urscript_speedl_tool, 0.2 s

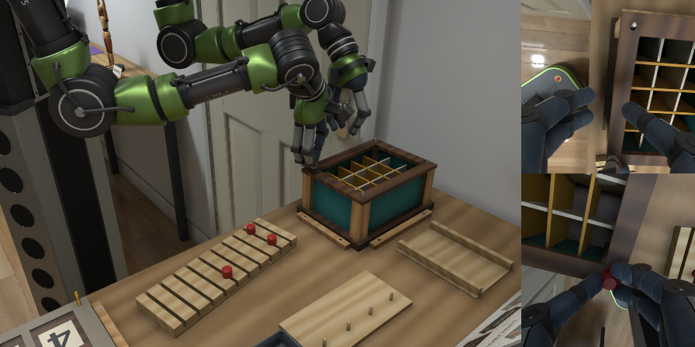R 93 435 832, 3 100 2, -54 3 -84, 8, tips 0 -14 145, 12 11 146, -12 11 146. L 172 403 920, 3 100 -1, 60 -3 -80, 26, tips 0 22 145, 12 -21 147, -12 -21 147. Base. Camera 566, -1 49 87, 100 2 0

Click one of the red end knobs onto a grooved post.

speedl(in_tool([-0.002, 0.000, 0.022, 0.00, 0.00, 0.00]), a=5) # right
rq_move(255) # right
set_thumb([0.000, 0.044, -0.030]) # right
set_index([0.000, -0.035, -0.020]) # right
set_middle([0.000, -0.036, -0.016]) # right
speedl(in_tool([0.000, 0.000, 0.000, 0.00, 0.00, 0.00]), a=5) # left
rq_move(203) # left
set_thumb([0.000, 0.000, 0.000]) # left
set_index([0.000, 0.000, 0.000]) # left
set_middle([0.000, 0.000, 0.000]) # left
set_base([0.000, 0.000, 0.00])
